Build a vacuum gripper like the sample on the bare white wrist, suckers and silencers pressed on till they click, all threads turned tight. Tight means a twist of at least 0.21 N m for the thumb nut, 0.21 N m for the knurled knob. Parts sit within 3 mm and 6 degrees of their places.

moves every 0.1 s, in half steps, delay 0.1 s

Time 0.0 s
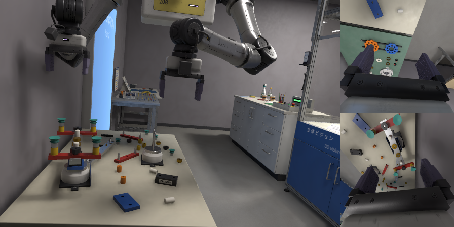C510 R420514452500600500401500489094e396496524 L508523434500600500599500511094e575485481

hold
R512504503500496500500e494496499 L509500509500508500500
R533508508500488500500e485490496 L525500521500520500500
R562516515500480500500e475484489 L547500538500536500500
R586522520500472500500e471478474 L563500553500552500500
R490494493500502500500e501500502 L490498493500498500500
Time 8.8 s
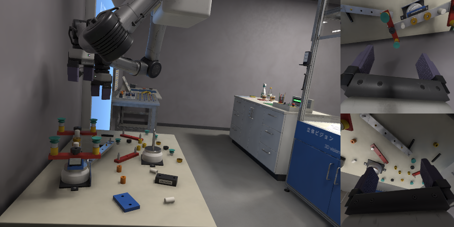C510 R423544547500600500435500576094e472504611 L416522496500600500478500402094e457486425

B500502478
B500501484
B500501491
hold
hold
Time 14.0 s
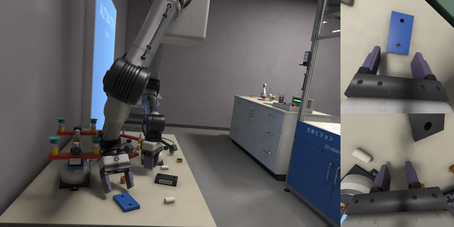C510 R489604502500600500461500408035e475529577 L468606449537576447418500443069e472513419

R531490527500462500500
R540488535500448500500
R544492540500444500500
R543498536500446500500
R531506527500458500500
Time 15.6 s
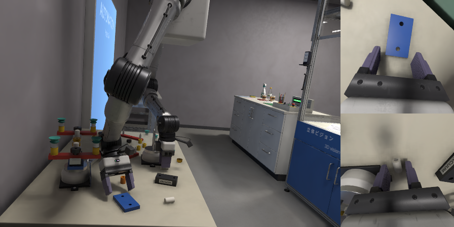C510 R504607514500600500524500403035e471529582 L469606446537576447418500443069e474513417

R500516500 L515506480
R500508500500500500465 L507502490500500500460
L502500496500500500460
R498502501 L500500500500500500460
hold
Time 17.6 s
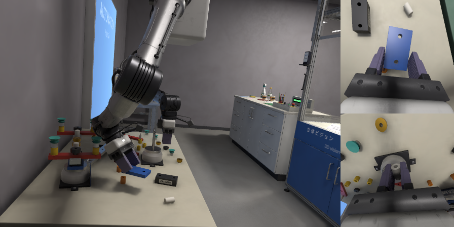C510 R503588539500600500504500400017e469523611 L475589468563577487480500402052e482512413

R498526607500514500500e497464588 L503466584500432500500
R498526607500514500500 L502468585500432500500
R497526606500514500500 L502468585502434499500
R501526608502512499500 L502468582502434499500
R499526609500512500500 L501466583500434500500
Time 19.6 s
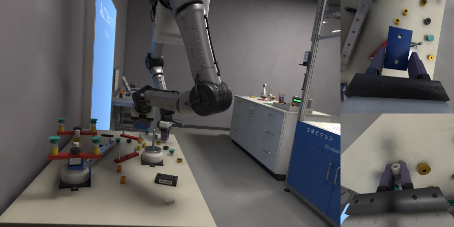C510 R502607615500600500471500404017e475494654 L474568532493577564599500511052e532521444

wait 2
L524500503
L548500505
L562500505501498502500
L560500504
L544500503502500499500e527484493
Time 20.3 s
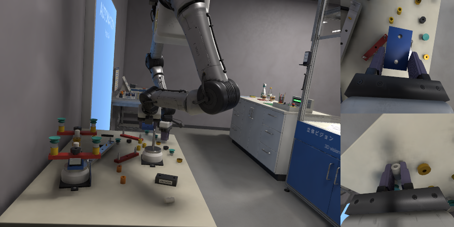C510 R502607614500600500471500404017e475494654 L484568533492576564599500511052e542517443

L524500503e511492495
L508500501e506496498
L507502503e504498499
L503506500
L500512500
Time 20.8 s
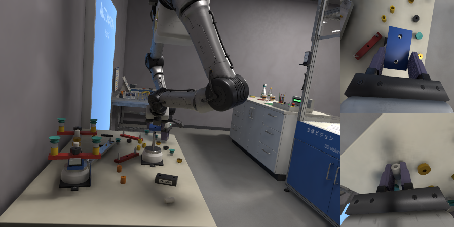C510 R502607614500600500471500404017e475494654 L489568534493576564599500511052e544516443

L499514498
L500512500
L500506500
L500502500
hold
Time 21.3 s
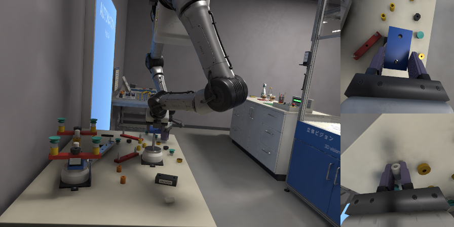C510 R502607614500600500471500404017e475494654 L489571534493576564599500511052e543516443

hold
R499510498 L500516500
R497518500 L500534500
R497520500 L500552500
R500516500500500500513 L500564500e477512502
R500508500 L500564500e472514503
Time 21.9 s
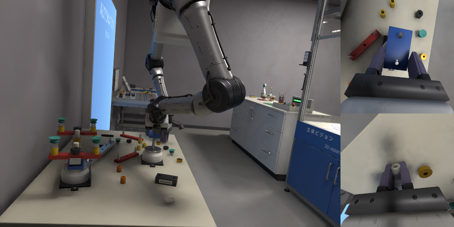C510 R501610614500600500471500404017e475496652 L489579534493576564599500511052e541517444

L500558500e476514505
L500542500e483510504
L500524500500500500512e490504503
L500510500e496500501
hold
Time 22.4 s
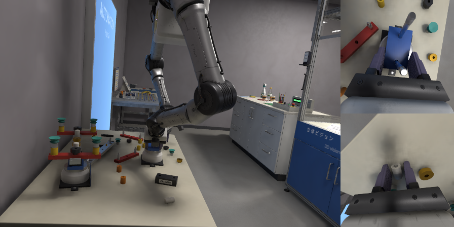C510 R501611614500600500471500404030e475497652 L489592534493576564599500511052e535520445

hold
hold
hold
L500498497500500500493
L502488489
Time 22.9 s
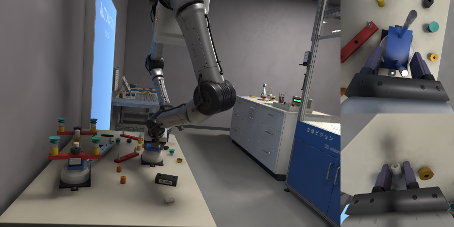C510 R501611614500600500471500404030e475497652 L489592534493576564599500511064e535520445

L505478479498502501500
L508482470494512499500
R500498500500500500508 L512492465490526500500
R498482501 L516500454484542502500e454504449
R500464500 L524506448480554502500
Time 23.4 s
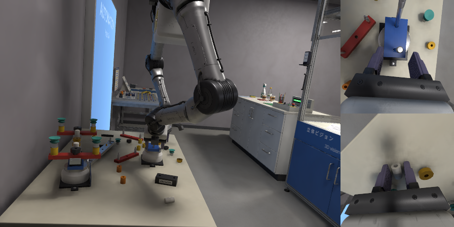C510 R501610614500600500471500404030e475497652 L492589527501580560600500497057e534519438

R498462497500502500500 L524510444478560504500
R490468490500510500500 L524510444479562505500
R476478466500528500500 L522510442480560510500
R460488445500548500500 L521510440479560512500
R453492431500558500500 L520510442480560514500e460494472
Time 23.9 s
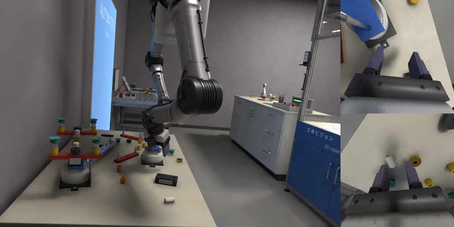C510 R496601608500600500452500412038e474493655 L499592509524592532580501439057e519519425

R448494427500562500500 L518510443483560514500
R445494426500564500500 L518510443484560516500
R446494425500562500500 L519510444488560518500
R446494425500562500500e491532470 L518510446490560520500
R446498425500564500500e493534466 L515510445491558521500
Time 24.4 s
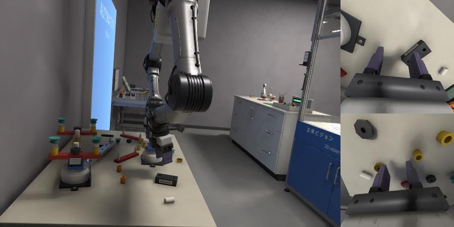C510 R482600587500600500411500454038e472500648 L504594494518598507534500406057e513516418

R446500428500562500500e498536462 L514514448495558521500
R453504431500560500500e501538460 L515518452498558521500
R460512445500550500500 L509522461498548518500
R470518462500536500500 L507524475500534514500
R484516482501520502500 L503520488501520509500
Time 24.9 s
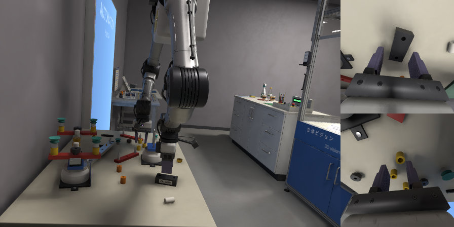C510 R470601572501600500400501500038e472508640 L506599483503600499489500401057e511513412

R495512493501508502500 L502512496501510502500
R499506498498502501500 L500506500
L498502501500500500500
R501500502500500500500
hold
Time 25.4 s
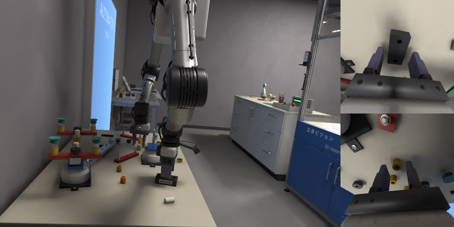C510 R469604570500600500400500507038e473510637 L507601482500600500482500402057e510513412

R500502500
R500512500
R500522500 L500502500
R502526499 L500516500
R500524500 L498530501
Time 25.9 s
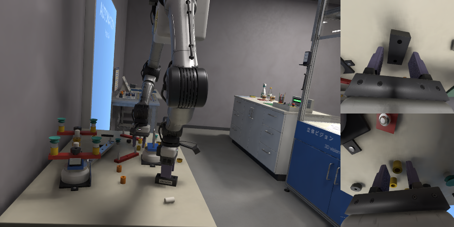C510 R469607570500600500400500507038e473511636 L507602482500600500483500402057e510513412

R500518500 L498526501e492508513
R500510500500500500462 L498516501500500500460e492504506
L500508500500500500460
L501502502500500500460
hold
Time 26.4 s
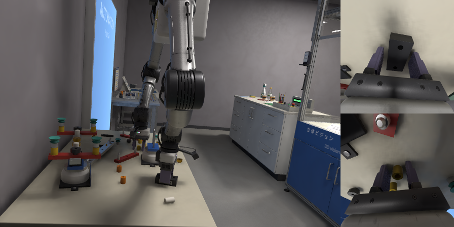C510 R469610570500600500400500507031e474513634 L507607482500600500483500402055e509515414

L500500500500500500460
L502500499500500500460
R500498500 L500498500
R497488500 L501488502
R491476501 L499474508500504500500
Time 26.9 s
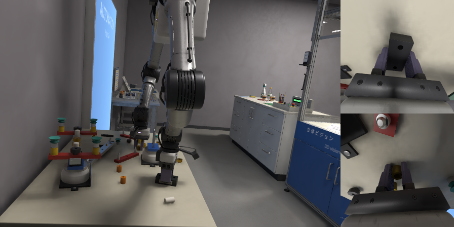C510 R469609570500600500400500507019e473512634 L507606482500600500483500402039e509514414

R467464509 L497460534500522500500
R442456515 L495450562500540500500
R422450522 L493444583500552500500e462526540
R415450522 L495442590500558500500e454532553
R412452521 L495442592500560500500e454534563
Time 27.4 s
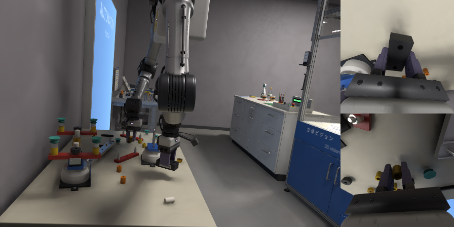C510 R456598573500600500400500507019e468507639 L506594496500600500452500412039e505517419

R420456518 L495442592500560500500e454534573
R439466514 L493442593500560500500e451530579
R463480510 L493442593499560498500e450526588
R485492503 L496442594499560498500e447520594
R496498501 L496444591500558500500e448514596
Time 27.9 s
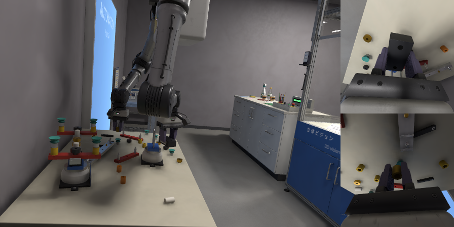C510 R439589577500600500400500507019e459500644 L504578522500600500412500453039e492526439

L495452575500548500500e457508585
L496464557500538500500
L500476537500524500500
L499486523500512500500
L500494510502506499500
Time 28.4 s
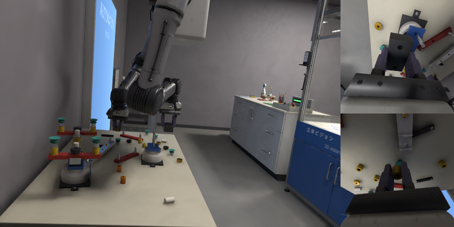C510 R439589577500600500400500507019e458500644 L503568538500600500401500487039e481528459

L498498504
L498498501500502500500
L501498502
hold
hold
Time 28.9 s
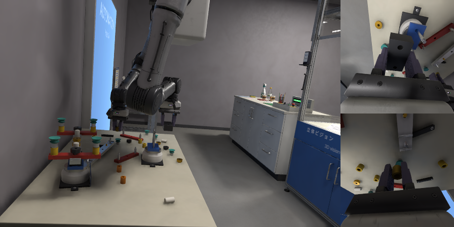C510 R439589577500600500400500507019e458500644 L503567539500600500401500490039e481528461

L476500497
L455502495500498500500
L441502493
L445502492
L459502495
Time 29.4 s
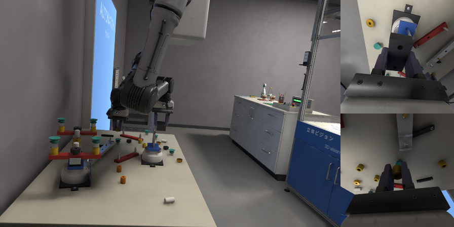C510 R439589577500600500400500507019e458500644 L494568538500600500401500489039e477527459

L476502497
L490500500
L496500501
L497506500
L500512500
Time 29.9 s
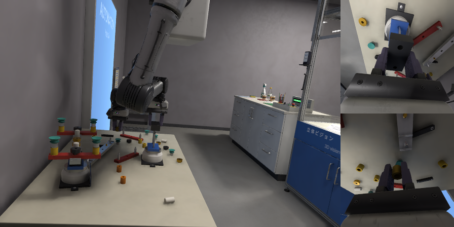C510 R439589577500600500400500507019e458500644 L489568538500600500401500489039e473526457

L500514500
L500512500
L500508500
hold
hold
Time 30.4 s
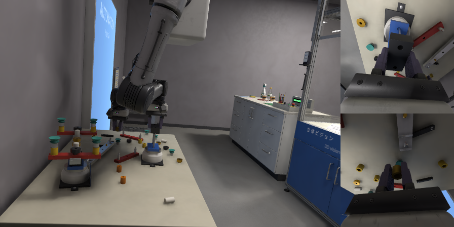C510 R439589577500600500400500507019e458500644 L489571537500600500401500489039e474526457

L500498500
L500502500
L500522500e496500501
L500544500e498500501
L500564500
L500570500
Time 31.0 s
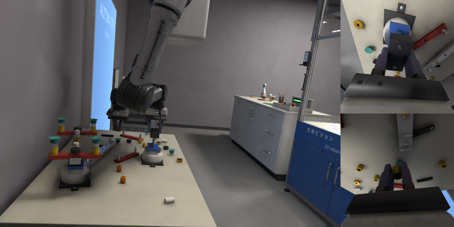C510 R439589577500600500400500507019e458500644 L489580538500600500401500489039e474526458

L500556500
L500534500500500500513
L502516499
hold
hold
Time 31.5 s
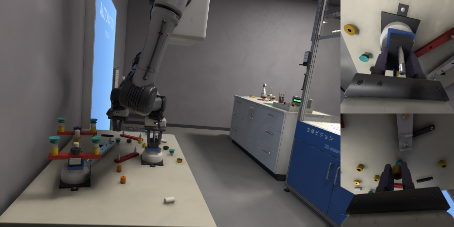C510 R439589577500600500400500507019e458500644 L489589538500600500401500489039e476527459

hold
hold
R500500497 L497496500
R506508484 L498476501
R512520465 L500452500500500500485
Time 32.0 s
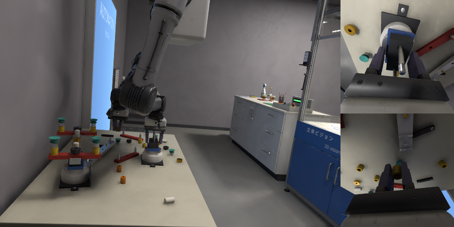C510 R439590576500600500400500507019e458501643 L489587538500600500401500489052e476527458

R520536439 L502426499
R525546421 L499408498e482494496
R527548414 L498416494500498500500e480494497
R525546421 L495440486500496500500
R521536436 L485480459500494500500
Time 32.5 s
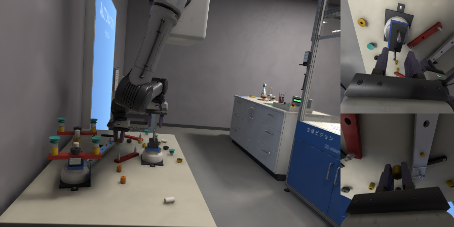C510 R445600558500600500400500507019e459512629 L489568537500600500401500488037e473526457

R515526452 L476516429500494500500
R509516469 L470540413500494500500
R506510484 L469550412500494500500
R504504495 L468554414500494500500
R500502497 L470556413500494500500
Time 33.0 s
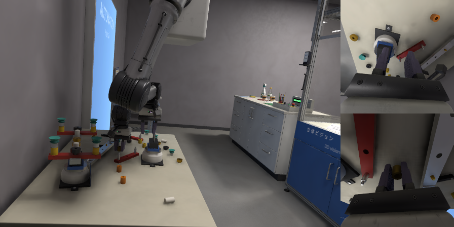C510 R448606549500600500400500507019e461518618 L481576514500600500402500482037e472520433

L470556413500494500500e500470428
L470556413500494500500e499468434
L470556413500494500500e504468440
L470554413500494500500
L470554413500494500500
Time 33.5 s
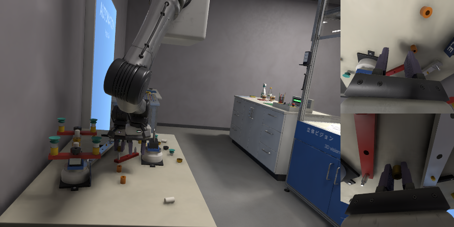C510 R448606548500600500400500507019e461519618 L473590493500600500403500477037e473513419

R500500500 L472552417500494500500
L477544430500494500500
L482534447
L488520469498498501500
L494508485
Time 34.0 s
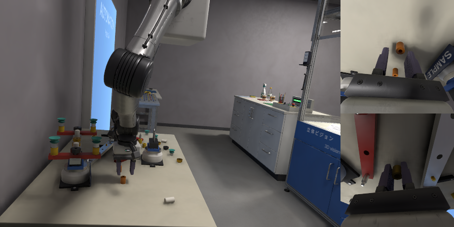C510 R448606548500600500400500507019e461519618 L467602474500600500404500472037e475508409

hold
hold
hold
R500510500 L500514503
R500520500 L498528504
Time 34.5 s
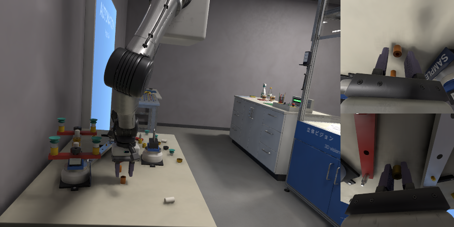C510 R448607548500600500400500507019e461519617 L466604473500600500404500472037e475508409

R500520500 L500530503
R500514500500500500514 L500526500
L500518500
R500502500 L500510500
hold
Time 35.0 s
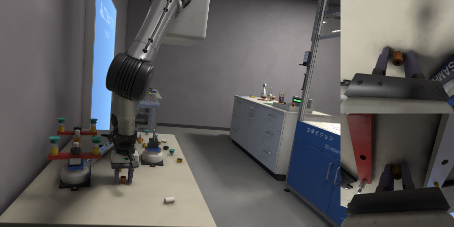C510 R448610548500600500400500507019e462520616 L466610474500600500404500472037e475510412

hold
L498500501502500499463
hold
L500500500500500500500
hold
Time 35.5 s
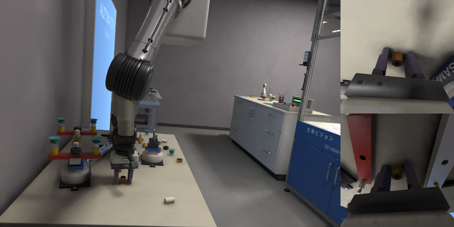C510 R448610548500600500400500507033e462520615 L466610474500600500404500472037e475510413

hold
hold
hold
hold
L500496500
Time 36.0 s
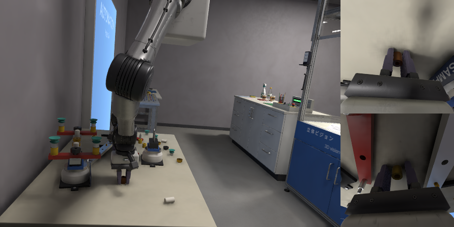C510 R448610548500600500400500507033e462520615 L466610474500600500404500472019e475510413

L500478500e492490489
L500456500
R500500500 L502440506
R500498500 L510432520
R501482502e491494509 L519432548
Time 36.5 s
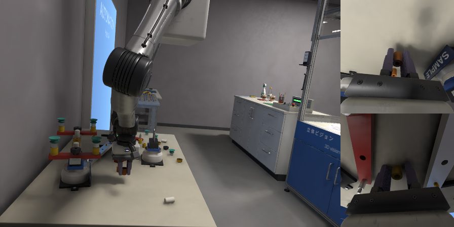C510 R448610548500600500400500507033e462520616 L467600475500600500404500472019e474507409

R498464501 L527440572
R497456502 L533448587
R491458501 L537454589e495536555
R464460501500504500500 L540458590e495538562
R434462501500506500500 L535458590e500538569
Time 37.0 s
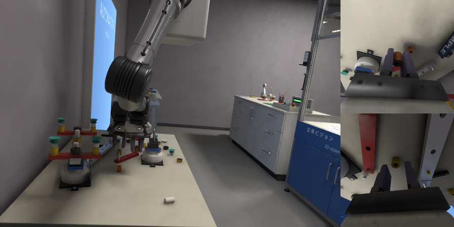C510 R447600549500600500400500507033e459517620 L475585495500600500404500472019e474512416

R415466505500506500500 L535458590e504538574
R410468505500506500500 L537458589e504536578
R413470506500504500500 L537458589e506534584
R421474503500504500500 L535460586
R442482502500504500500 L528468571
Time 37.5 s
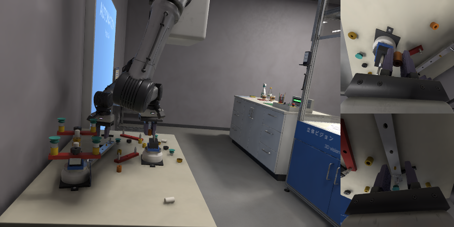C510 R424591550500600500401500512033e449512620 L485573520500600500404500472019e475522436

R464488501 L523476553
R484496499 L515484531
R494500499 L507490517
L503496508
L502498506
